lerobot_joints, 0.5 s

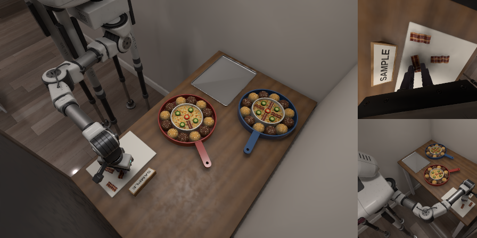R joints 83 96 -88 80 -85 93 58, 681 -400 35, 1 -1 -100, -87 -50 0, 18. Torso joints 574. Camera 1032 -456 830, -36 40 -84, 75 66 0
{"j1.pos": 82.6, "j2.pos": 96.3, "j3.pos": -87.9, "j4.pos": 80.2, "j5.pos": -84.7, "j6.pos": 92.5, "j7.pos": 58.1, "grip.pos": 16, "t1.pos": 574.4}

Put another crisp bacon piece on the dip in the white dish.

{"j1.pos": 82.5, "j2.pos": 99.8, "j3.pos": -83.2, "j4.pos": 88.4, "j5.pos": -80.8, "j6.pos": 96.8, "j7.pos": 60.9, "grip.pos": 16, "t1.pos": 573.8}
